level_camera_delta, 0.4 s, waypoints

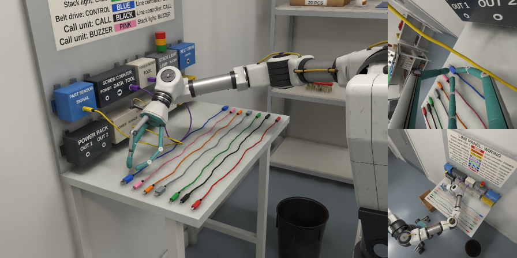R -198 545 979, -38 64 -66, 33 77 55, 19, tips 0 -15 199, 14 8 199, -13 8 199. Base. Camera 584, -2 41 91, 100 4 0

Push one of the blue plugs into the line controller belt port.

R500508502501500500501t500500500i501501501m499500500 B500500500
